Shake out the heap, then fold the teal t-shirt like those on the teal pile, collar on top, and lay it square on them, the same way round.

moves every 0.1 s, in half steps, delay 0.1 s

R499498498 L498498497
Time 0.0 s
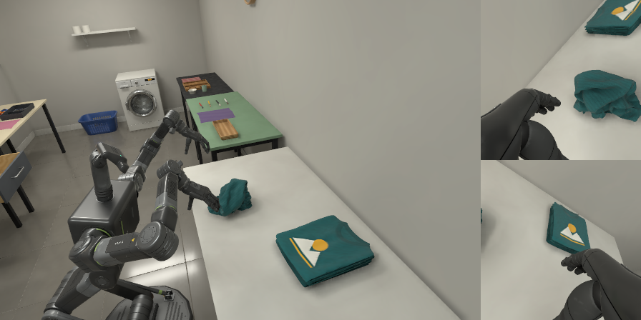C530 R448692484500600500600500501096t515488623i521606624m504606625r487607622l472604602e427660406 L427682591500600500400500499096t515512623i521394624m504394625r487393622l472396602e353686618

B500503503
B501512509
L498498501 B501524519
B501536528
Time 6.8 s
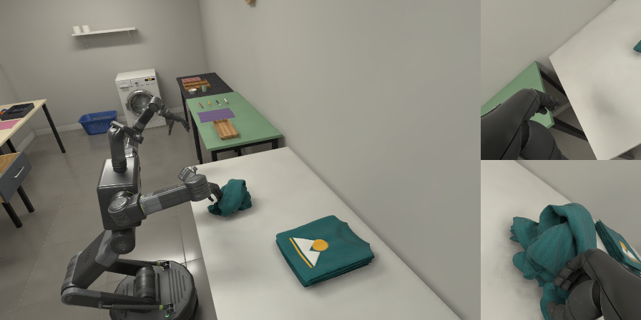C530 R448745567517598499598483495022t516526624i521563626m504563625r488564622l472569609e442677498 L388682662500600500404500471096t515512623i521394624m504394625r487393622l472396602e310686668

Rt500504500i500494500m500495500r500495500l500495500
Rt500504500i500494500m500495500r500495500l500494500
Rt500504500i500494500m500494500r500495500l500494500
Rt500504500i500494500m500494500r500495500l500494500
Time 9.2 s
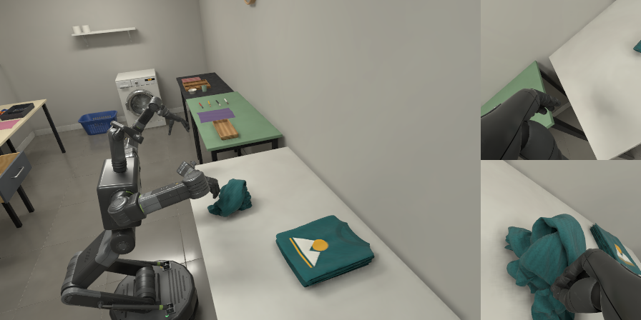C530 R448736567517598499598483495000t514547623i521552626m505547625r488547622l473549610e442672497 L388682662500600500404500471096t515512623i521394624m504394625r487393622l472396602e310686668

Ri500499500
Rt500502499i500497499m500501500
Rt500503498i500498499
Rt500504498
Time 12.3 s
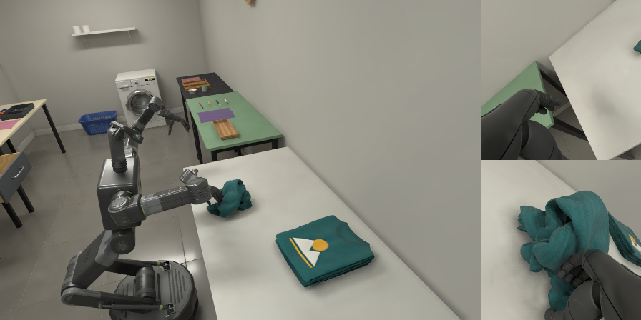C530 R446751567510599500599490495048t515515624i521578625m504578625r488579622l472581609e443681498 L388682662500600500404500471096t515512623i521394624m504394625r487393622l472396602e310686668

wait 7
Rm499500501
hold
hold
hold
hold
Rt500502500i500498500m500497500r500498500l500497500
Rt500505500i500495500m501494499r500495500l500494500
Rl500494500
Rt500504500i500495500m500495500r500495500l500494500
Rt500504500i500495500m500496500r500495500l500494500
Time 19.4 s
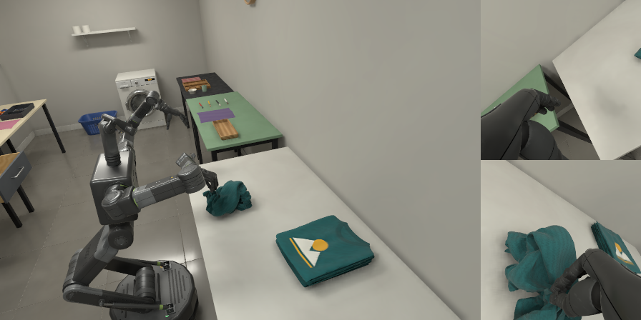C530 R446725567509600500599491495000t516538625i521550626m508549626r489542619l472549609e438661494 L387670662501600500404501471096t515512623i521394624m504394625r487393622l472396602e305672666

R499448498e486446500 L501448497e484432494
R499454498e487450499 L501452497e486438493
R501458497e488456500 L501458497e490448495
R501460497e490460499 L501460497e490448495
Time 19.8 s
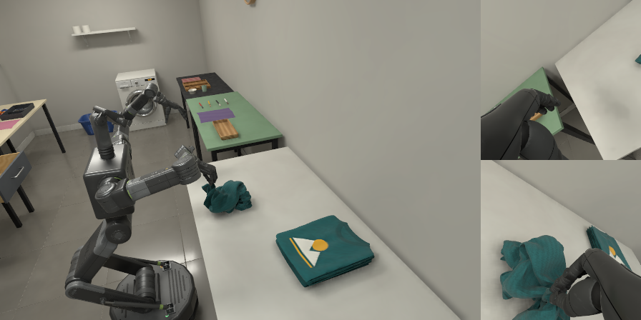C530 R446714567509600500599491495000t516538625i521550626m508549626r489542619l472549609e435650493 L387660662501600500404501471096t515512623i521394624m504394625r487393622l472396602e302657665

R501458497e491456501 L502458499e490448495
R501460497e491458501 L502458499e491448497
R499456498e491456501 L501456497e491444497
R499450498e491450501 L501450497501500502500e490436495
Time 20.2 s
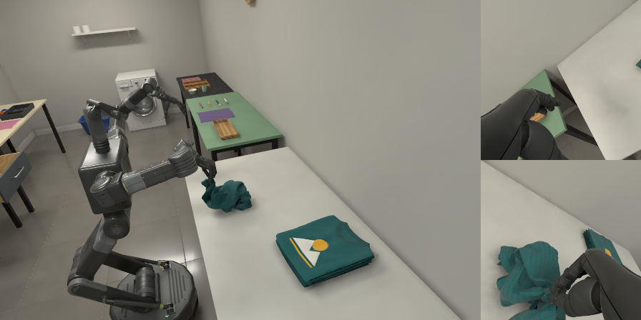C530 R446706567509600500599491495000t516538625i521550626m508549626r489542619l472549609e434641492 L388652662501600500404501471096t515512623i521394624m504394625r487393622l472396602e299646663

R499450498e492448503 L501448497e491436494
R501458497e494454502 L501454497e492446495
R501462497e495460503 L501458497e493454497
R501458497e496458500 L502456499e493450497
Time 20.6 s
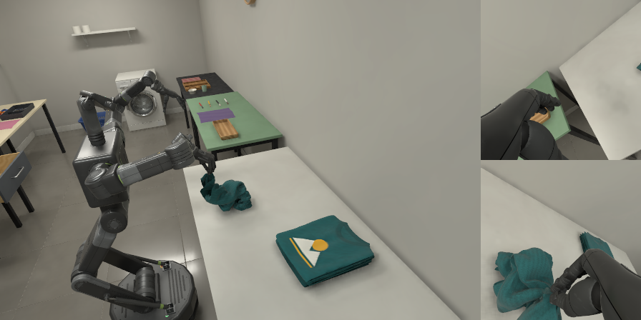C530 R446697567509600500599491495000t516538625i521550626m508549626r489542619l472549609e432632492 L388642662500600500404500471096t515512623i521394624m504394625r487393622l472396602e297633662

R502456499e497456502 L502456499e493448497
R501462497e498458504 L501462497e494456499
R499472498e499468506 L501472497e496470500
R499486498e499482503 L501484497
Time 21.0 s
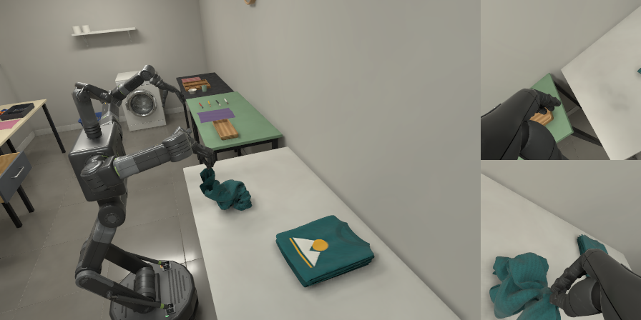C530 R446689567509600500599491495000t516538625i521550626m508549626r489542619l472549609e431623492 L388634662500600500404500471096t515512623i521394624m504394625r487393622l472396602e296623661

hold
hold
L498496497
L498496497500500500500
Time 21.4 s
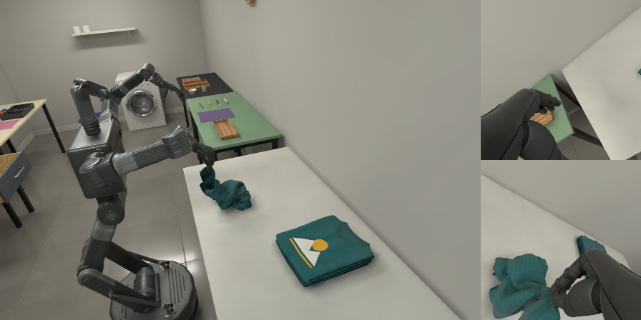C530 R446688567509600500599491495000t516538625i521550626m508549626r489542619l472549609e431621493 L388633662500600500404500471096t515512623i521394624m504394625r487393622l472396602e296621662

hold
hold
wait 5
R500494496
R501476494501496497500 L502494496501502497500
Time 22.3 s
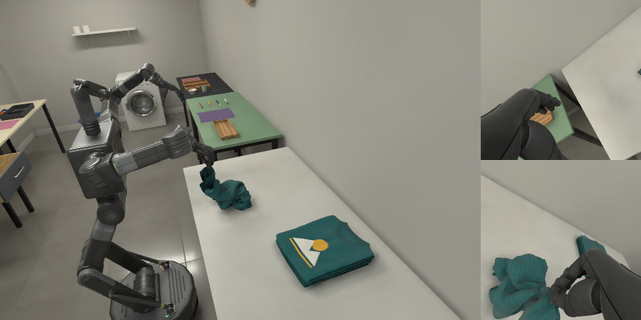C530 R446688567509600500599491495000t516538625i521550626m508549626r489542619l472549609e431621493 L388633662500600500404500471096t515512623i521394624m504394625r487393622l472396602e296621662

R504454495502492492500 L506492494500506493500
R506426494502486484500 L509488492501510490500
R507406493503484479500 L512486490501514487500
R508396490505482478500 L513484487503514486500
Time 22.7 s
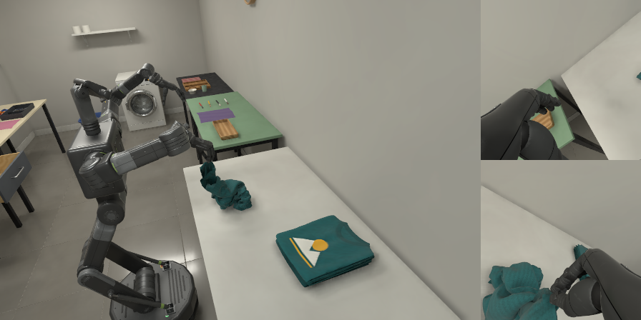C530 R448677566516599502599484502000t516538625i521550626m508549626r489542619l472549609e431616490 L390632662505600500403505476096t515512623i521394624m504394625r487393622l472396602e296622662

R510398489505482478500 L515484486502514484500
R510398489503482479500 L514484484502514484500
R510396489503482479500 L515484483502514484500
R510396489505482478500 L515482483502514484500
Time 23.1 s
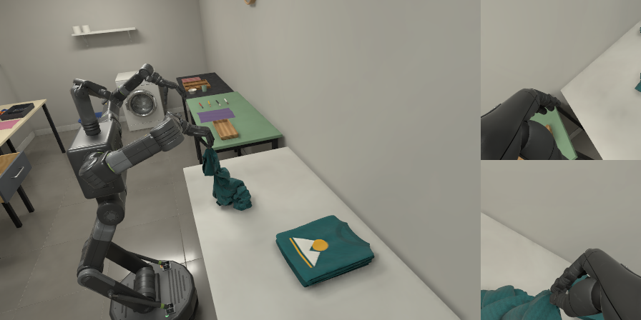C530 R450657565530595507594469513000t516537625i521550626m508549626r489542619l472549609e427606482 L393629659515599500402515485096t515512623i521394624m504394625r487393622l472396602e297626663

R510396489505482478500 L515482483502514484500
R510396489505482478500 L516482480502514484500
R510394489505482478500 L516482480502514484500
R510396489505482478500 L518482479503514486500
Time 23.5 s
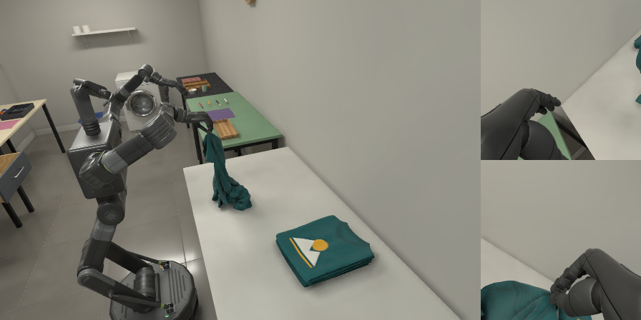C530 R453636564543589514586454523000t516537625i521550626m508549626r489542619l472549609e423598473 L397626656526597500403526495096t515512623i521394624m504394625r487393622l472396602e297629664

R510398489505482478500 L518482479501514487500
R510398489506484480500 L516482478500516486500
R509398487507486481500 L518482479497516485500
R507398488508488483500 L516482478496516483500
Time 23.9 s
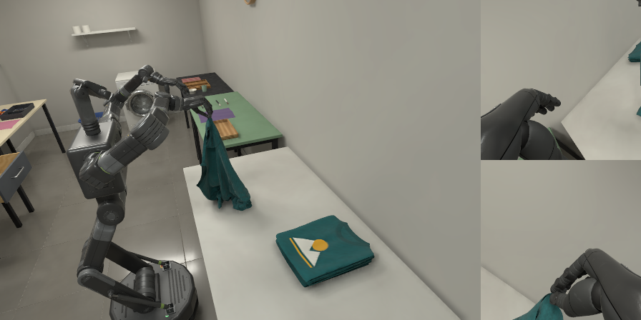C530 R455615562553581523575442531000t516537625i521550626m508549626r489542619l472549609e419594464 L401623652535594497406535506096t515512623i521394624m504394625r487393622l472396602e298629664

R509396487510490482500 L518480476495516484500
R509398487511490484500e480482477 L518480472496518486500
R510398486511490484500 L518480472497518485500
R509398487511490484500 L518480469496516483500
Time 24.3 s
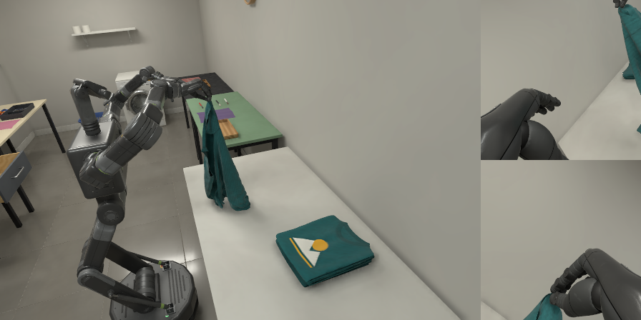C530 R457595561560573532565432533000t516537625i521550626m508549626r489542619l472549609e416591459 L405619647543590490412544515096t515512623i521394624m504394625r487393622l472396602e298629664

R509398487511490484500 L519480466495516484500
R509396487511490484500 L521478465496516486500
R510396486510490482500 L521478465496518486500
R509396487510490482500 L521478463495518484500
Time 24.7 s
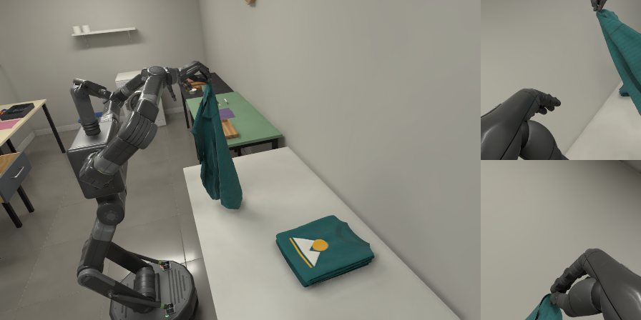C530 R459574559565564541555423532000t516537625i521550625m508549626r489542619l472549609e413589456 L409615641551584482419554524096t515512623i521394624m504394625r487393622l472396602e298626663

R509398487511490484500 L520476461495518484500
R507400488509490485500 L520476461496516486500
R507402486509490485500 L520478461496516486500
R506416487509492485500e489486505 L516482466497514488500
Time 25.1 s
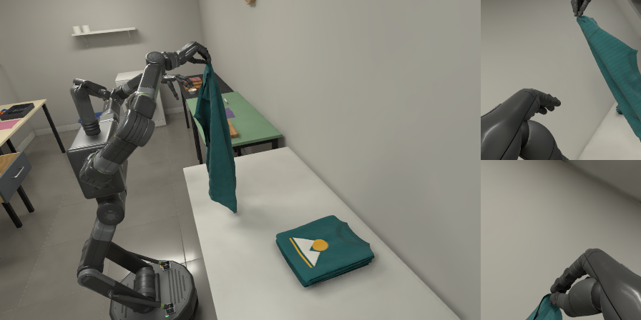C530 R461554558569554549544416531000t515537625i521550625m508549626r489542619l472549609e412587456 L413610634556578473428562531096t515512623i521394624m504394625r487393622l472396602e300622663

R505438490507494488500 L512486474498510489500
R501466494 L506490484
hold
hold
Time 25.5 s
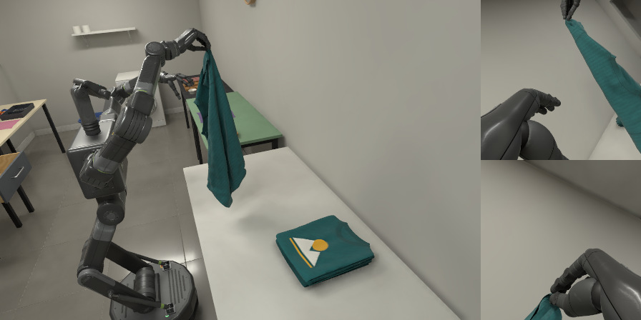C530 R462543557570548553538412529000t515537625i521550625m508549626r489542619l472549609e410585457 L416608629559574469434567534096t515512623i521394624m504394625r487393622l472396602e302619663

R500500496502500499500
hold
hold
hold
